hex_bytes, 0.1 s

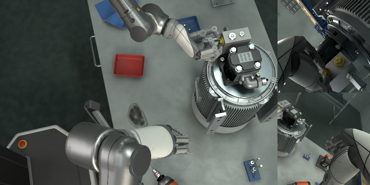R 3 817 156, 0 100 0, 98 0 22, 104, tips 9 -10 133, 25 112 135, 7 113 135, -11 113 131. L 214 1016 513, 98 1 20, -19 -20 96, 9, tips 16 -31 122, 19 -65 123, 7 -47 79, -11 -44 70. Camera 1492, -4 94 33, 100 4 0

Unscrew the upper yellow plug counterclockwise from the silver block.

8067FE7FF8008008000008008008008008008008008008008008008007FD8078018088015A5FFF8008008008008008008017FF7EB8007F97EB
